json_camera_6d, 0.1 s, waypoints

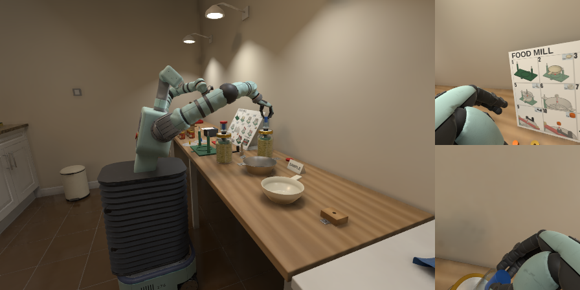R 296 -172 1243, 9 89 44, 99 -2 -16, 15, tips 13 25 104, 18 52 105, 3 53 105. L -17 -293 1564, 34 93 12, -35 25 -91, 81, tips 13 10 103, 18 -89 104, 3 -90 105. Base. Camera 1210, -2 -97 -25
{"right": {"position": [0.296, -0.172, 1.243], "rotation": [0.134, -0.449, 0.883, 0.987, -0.021, -0.161], "gripper": 0.015, "thumb": [0.013, 0.025, 0.104], "index": [0.018, 0.052, 0.105], "middle": [0.003, 0.053, 0.105]}, "left": {"position": [-0.017, -0.293, 1.564], "rotation": [0.873, -0.270, -0.406, -0.345, 0.246, -0.906], "gripper": 0.081, "thumb": [0.013, 0.010, 0.103], "index": [0.018, -0.089, 0.104], "middle": [0.003, -0.090, 0.105]}, "base": [0.000, 0.000, 0.000]}

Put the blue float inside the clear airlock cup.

{"right": {"position": [0.296, -0.172, 1.243], "rotation": [0.134, -0.449, 0.884, 0.987, -0.021, -0.160], "gripper": 0.023, "thumb": [0.013, 0.020, 0.104], "index": [0.018, 0.058, 0.105], "middle": [0.003, 0.058, 0.105]}, "left": {"position": [-0.017, -0.293, 1.564], "rotation": [0.871, -0.262, -0.415, -0.356, 0.244, -0.902], "gripper": 0.081, "thumb": [0.013, 0.010, 0.103], "index": [0.018, -0.089, 0.104], "middle": [0.003, -0.089, 0.105]}, "base": [0.000, 0.000, 0.000]}
